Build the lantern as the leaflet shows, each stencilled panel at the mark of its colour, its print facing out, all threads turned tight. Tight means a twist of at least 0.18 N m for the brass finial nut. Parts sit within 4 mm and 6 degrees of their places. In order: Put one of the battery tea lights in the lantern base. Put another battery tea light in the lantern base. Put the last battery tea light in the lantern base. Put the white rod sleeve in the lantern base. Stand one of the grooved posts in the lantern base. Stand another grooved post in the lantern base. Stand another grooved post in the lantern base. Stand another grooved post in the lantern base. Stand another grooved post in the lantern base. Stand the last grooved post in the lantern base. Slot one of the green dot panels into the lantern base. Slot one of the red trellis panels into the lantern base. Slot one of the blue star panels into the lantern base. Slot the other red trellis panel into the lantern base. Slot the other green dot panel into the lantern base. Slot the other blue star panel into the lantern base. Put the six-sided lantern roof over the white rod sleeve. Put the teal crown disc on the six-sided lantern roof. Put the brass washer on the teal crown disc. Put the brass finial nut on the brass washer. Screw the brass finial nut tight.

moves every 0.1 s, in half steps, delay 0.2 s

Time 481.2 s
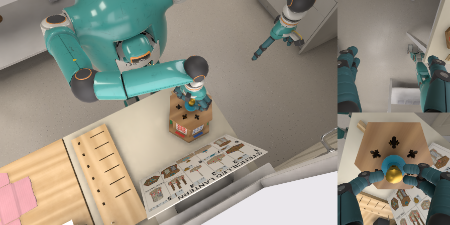C569 R514708336500600499592500461031t500475630i512523631m488523631e440651323 L590697383499600500411500454126t500575645i512426647m488426647e579654455

hold
Rt500506500i500495500m500494500
hold
Ri500495500
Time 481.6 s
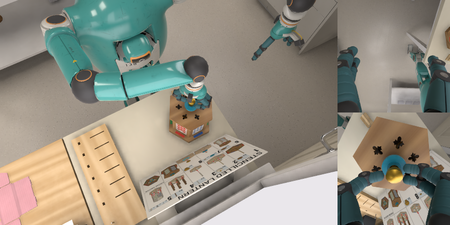C569 R514708336500600499596500471029t500476630i512523631m488522631e440652323 L590697383499600500411500454126t500575645i512426647m488426647e579654455

Rt500498500i500495500m500494500
R502502499i500499500m500499500
Rt500501499i500499499m500498499
Rt500504498i500499499m500499498
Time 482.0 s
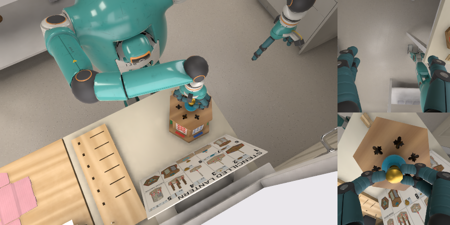C569 R514708336500600499596500471023t500478630i512518631m488517632e440652323 L590697383499600500411500454126t500575645i512426647m488426647e579654455

hold
Rt500504498i500497499m500497499
Rt500503499
R500498500500526500500
R500498500500572500500
R501500502500602500500e500480508
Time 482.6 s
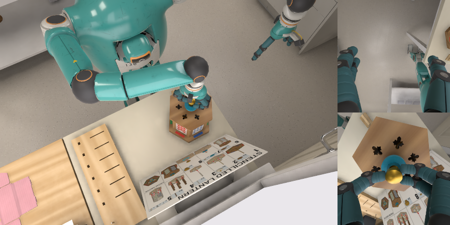C569 R514709336500600500595500468021t500479629i512517630m488517631e440651323 L590697383499600500411500454126t500575645i512426647m488426647e579654455

R501500502500612500500
R500498500500612500500
R500500500499612498500
R500500500499612498500
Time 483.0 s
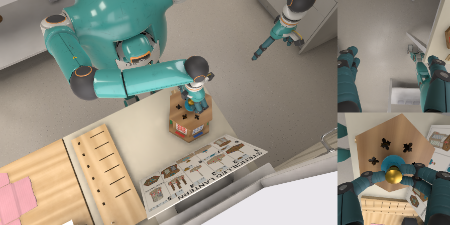C569 R514709336500600499546500411021t500479629i512517630m488517631e440648325 L589697383499600500411500454126t500575645i512426647m488426647e579654455

R500500500500612500500e499476511
R500500500500614500500
R500500500500614500500
R500498500500614500500
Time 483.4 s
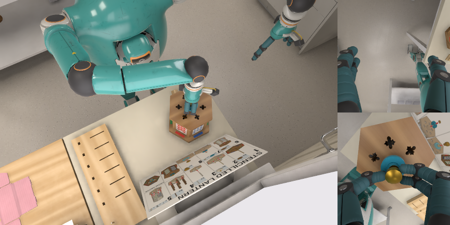C569 R514709336500600499464499407021t500479629i512517630m488516631e440643327 L590697383499600501411500454126t500575645i512426647m488426647e579654455

R500500500499614498500e500474515
R500500500499612498500
R500498500500614500500
R500500500502612499500
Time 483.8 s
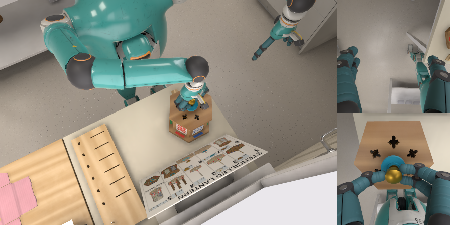C569 R514709336500600499410500457021t500479629i512517630m488516631e440639329 L590697383499600500411500454126t500575645i512426647m488426647e579654455

R500500500500612500500e502474520
R499498498500614500500
R500498500500614500500
R500500500500612500500
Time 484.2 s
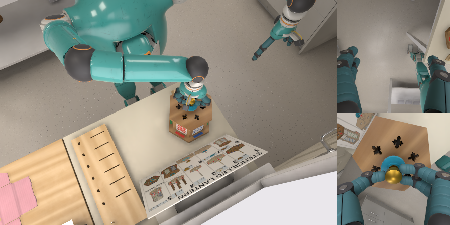C569 R514709336500600500409500540021t500479629i512517630m488516631e441635333 L590697383499600501411500454126t500575645i512426647m488426647e579654455

R500500500500612500500e507474529
R500500500500614500500
R498500501500614500500
R498500501500612500500
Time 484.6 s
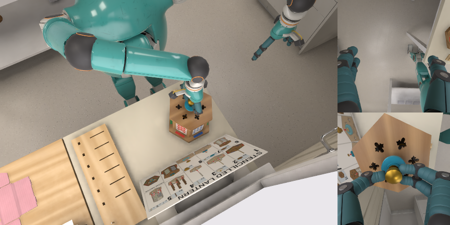C569 R514709336500600500482500598021t500479630i512517630m488516631e443628340 L590697383500600500411500454126t500575645i512426647m488426647e579654456

R500500500500612500500
R500500500499614498500
R498498501499612498500
R498500501500586500500
